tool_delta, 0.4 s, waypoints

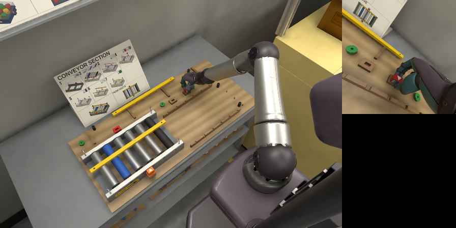R 79 1080 890, -4 100 5, -62 -6 78, 14, tips 15 33 124, 24 62 125, 8 61 125, -10 40 64, -21 39 58. Base. Camera 1130, -1 83 56, 100 1 0

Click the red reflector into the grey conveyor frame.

R501499500500500500486t504535483i497483493m498482491r500500495l501501497 B500500500
